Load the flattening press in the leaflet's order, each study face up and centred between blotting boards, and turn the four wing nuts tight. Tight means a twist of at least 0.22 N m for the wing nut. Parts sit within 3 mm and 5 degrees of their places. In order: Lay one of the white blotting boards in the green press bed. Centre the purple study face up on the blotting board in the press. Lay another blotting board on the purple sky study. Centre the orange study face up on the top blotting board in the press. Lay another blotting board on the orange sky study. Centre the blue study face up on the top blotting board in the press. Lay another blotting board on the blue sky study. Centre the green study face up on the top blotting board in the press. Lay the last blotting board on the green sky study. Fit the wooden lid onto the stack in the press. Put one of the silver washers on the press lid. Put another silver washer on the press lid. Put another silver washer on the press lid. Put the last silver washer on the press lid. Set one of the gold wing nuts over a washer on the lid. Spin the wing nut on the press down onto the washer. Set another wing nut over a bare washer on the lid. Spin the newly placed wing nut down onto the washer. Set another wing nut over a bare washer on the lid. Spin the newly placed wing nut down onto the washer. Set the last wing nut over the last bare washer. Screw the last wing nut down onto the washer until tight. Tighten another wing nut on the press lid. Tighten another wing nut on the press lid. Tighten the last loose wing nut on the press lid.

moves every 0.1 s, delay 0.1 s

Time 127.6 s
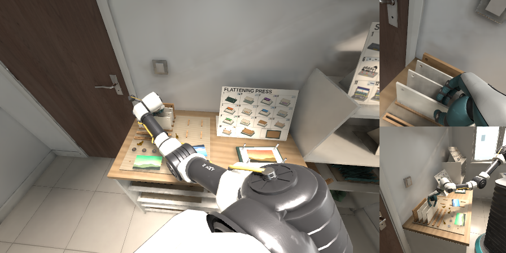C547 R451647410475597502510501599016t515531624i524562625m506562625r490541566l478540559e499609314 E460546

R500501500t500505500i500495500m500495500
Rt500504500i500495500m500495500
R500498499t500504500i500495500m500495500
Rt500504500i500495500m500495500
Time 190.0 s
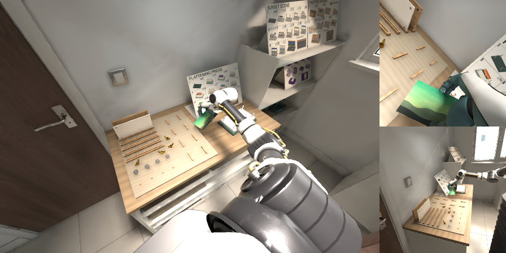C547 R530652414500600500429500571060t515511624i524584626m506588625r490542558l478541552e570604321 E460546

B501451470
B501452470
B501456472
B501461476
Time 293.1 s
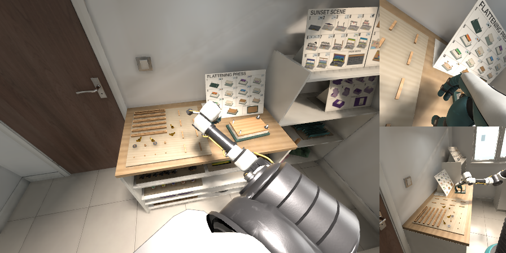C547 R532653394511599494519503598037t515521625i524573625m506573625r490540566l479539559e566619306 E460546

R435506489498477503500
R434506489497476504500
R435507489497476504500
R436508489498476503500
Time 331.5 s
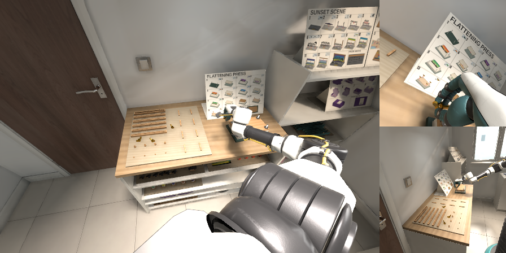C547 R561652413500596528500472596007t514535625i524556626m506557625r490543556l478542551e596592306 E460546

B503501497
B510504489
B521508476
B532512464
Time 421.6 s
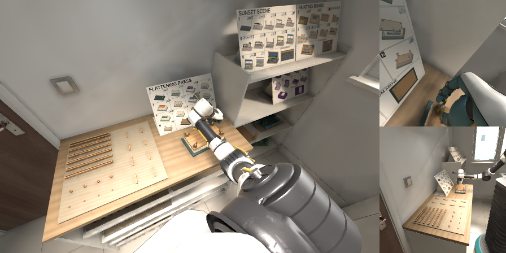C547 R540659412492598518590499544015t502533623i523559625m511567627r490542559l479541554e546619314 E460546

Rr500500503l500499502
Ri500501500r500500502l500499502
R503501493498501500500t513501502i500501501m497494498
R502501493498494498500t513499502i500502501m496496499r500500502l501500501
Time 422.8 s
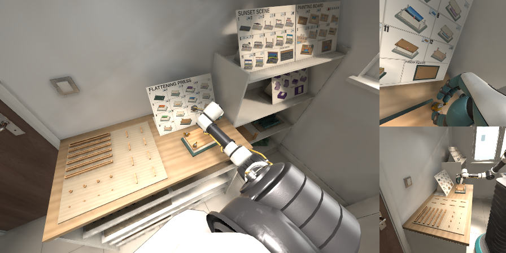C547 R540659411504600507529492595025t518526624i523566625m506567625r490541565l478539559e562618309 E460546

R484474478498483498500t500519495i499491498m500493498r500500497l501500497
R477475464498481500500t502526491i499488496m500489496
R471480453496476500500t499498500i501500500m501500500r500500501l500500501
R467487447495473501500t498485505i501507502m501505503r500500502l500500502
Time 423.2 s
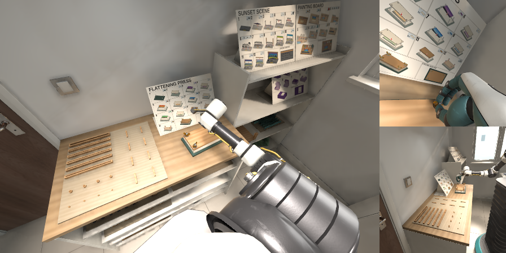C547 R534650403506600506501493600000t517545620i522557623m505559623r490541563l479539557e574614307 E460546

R466495446494472501500r500500502
R467504447495474502500r500500501l500500501
R471510454496477503500
R478512466497482503500
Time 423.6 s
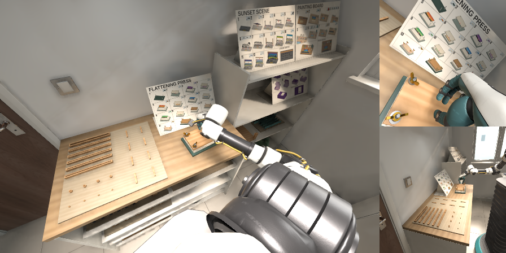C547 R521648382504600502465499594018t515531624i524563625m506564625r490541565l479539559e585609302 E460546

R486510479498488502500
R493506490
R497502496
hold
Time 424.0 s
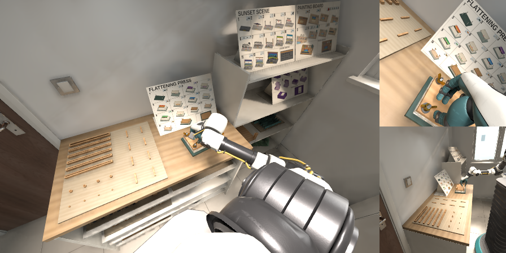C547 R515652371501600500448501585019t515530625i523563625m506564626r490541566l479539559e587610297 E460546

hold
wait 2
R498499501
R498500502
R498500501
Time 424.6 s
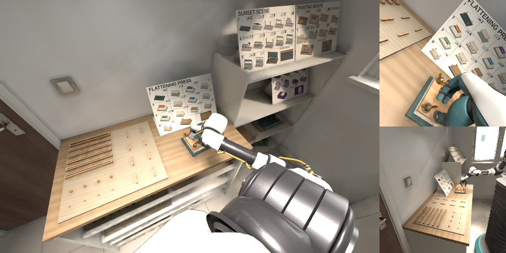C547 R515652371501600500448501585019t515530625i523563625m506564626r490541566l479539559e587610297 E460546

hold
hold
R496502497500500501500
R493507494
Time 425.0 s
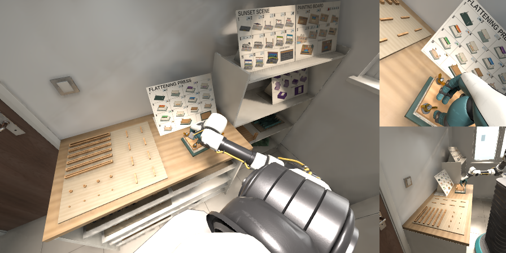C547 R514652372501600500448501585019t515530625i523563625m506564626r490541566l479539559e586611297 E460546

R492512493
R492513494
R495512497501499500500
R498510499501503500500t500502500m500499500
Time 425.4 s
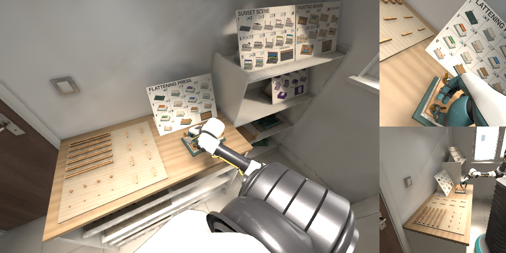C547 R512657370500600499448500585019t515530625i523563625m506564626r490541566l479539559e581618293 E460546

R500506500500522500500t501507499i500498500m500497499
R499501501500543500500t500502500m500497500
R498499500500556500500t501507498i500497499m500496499r500500499l500500499
R497498500500559499500t501500500i500499500m500499500r500499500l501500500
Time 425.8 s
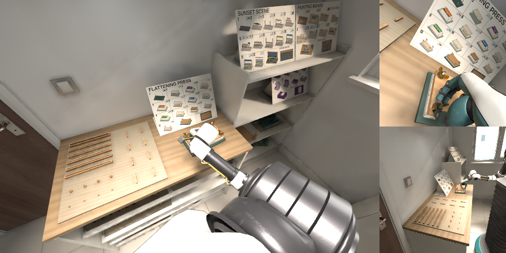C547 R511660370499600500484500599015t515532625i524562625m507563626r490541566l479539559e569627286 E460546

R499499501500561499500t502500500m499497499r500500501
R500500501499561499500r500500501l500500501
R502500500499560499500t509502500m498493498
R502499499499558499500t511503500m498492497
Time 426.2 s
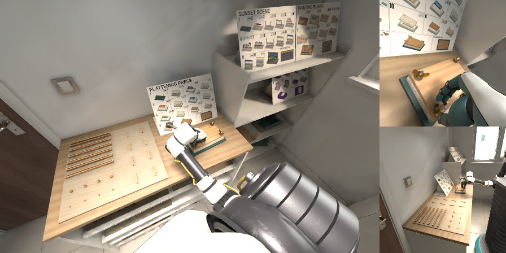C547 R512660371499600500554500584018t507531624i524561625m508566627r490540566l479539559e539635284 E460546

R501499498500540499500t513503500
R500499497500519499500t514504500m498491497
Rt516505500m497490497
Rt517505499m497489496
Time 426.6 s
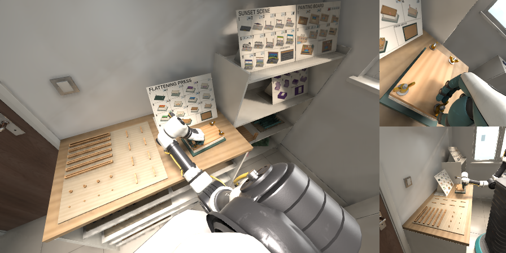C547 R512660371500600501590500544018t508530624i524561625m508565627r490540566l478539560e527632291 E460546

Rt518506499
Rt518506499m498488495
Rt518506499m498487495
Rt518507499
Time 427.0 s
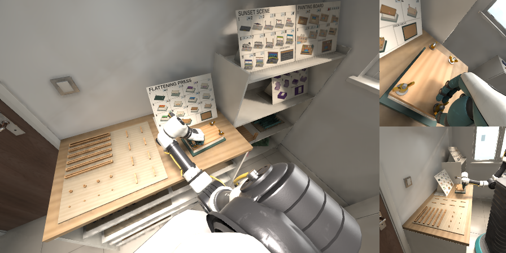C547 R512660371500600501590499544017t511531624i524561625m507565626r490540566l478539560e526632291 E460546

Rt518507498m498486494
Rt518503498i500504500m499490495
R499499498500495500500t518501498i500505500m499492495
R498499498500486500500t518501498m499492495
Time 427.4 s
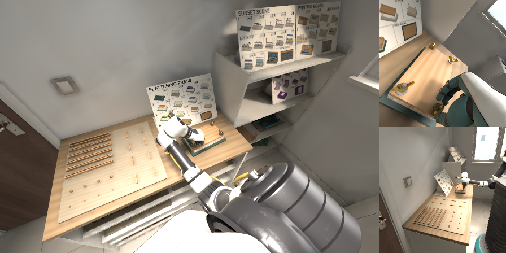C547 R512660371500600501590500545019t513530624i524563625m506564626r490540566l478539560e526632291 E460546

R498497498500476500500t517502498m499493495
R498495499500467500500t513504498m499493496
R500490498499468500500
R500485498499473500500t490500501i500498500m500499500
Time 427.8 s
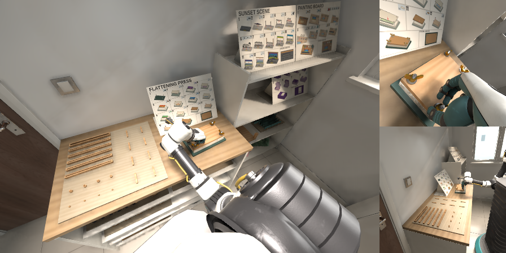C547 R512659371500600500566500575018t531530623i524566625m505561622r490540566l478539560e533634286 E460546

R499480500497474500500t486501501m501503502r500500499l500500499
R497478501495471499500t489511498i499493498m501499501r500500497l501500498
R495480502494463497500t496522492i498488496m500492498l501500497
R494483502494456497500t497499500i500500501m500502501r500500501l500500501
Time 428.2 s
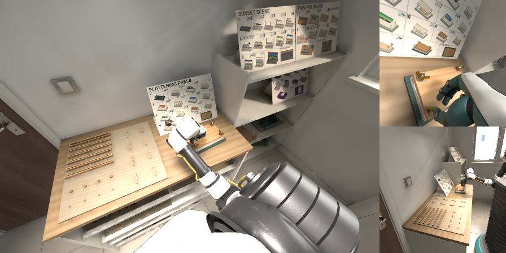C547 R511652371502600495533504594008t518537622i523561624m506560623r490540564l479539558e542634287 E460546

R493487502493452496500t497488504i501506502m501506503
R493490501493452496500t498486505
R493495500493452497500
R494498500492452498500m500501500
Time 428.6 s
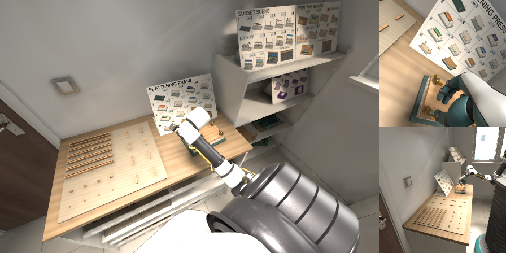C547 R509647372513599490467514594018t515531624i523564625m507563625r490540566l478539560e555629295 E460546

R495500499491452499500
R496500499491452500500
R497499499491453502500
R497498499491452503500
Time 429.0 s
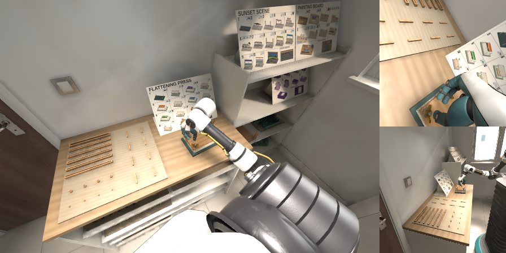C547 R508648371522597490421523557019t515530625i523564625m507564625r490540566l478539560e567619306 E460546

R498498498492452505500
R498499498493452507500
R501500498495452508500
R502503498496452510500
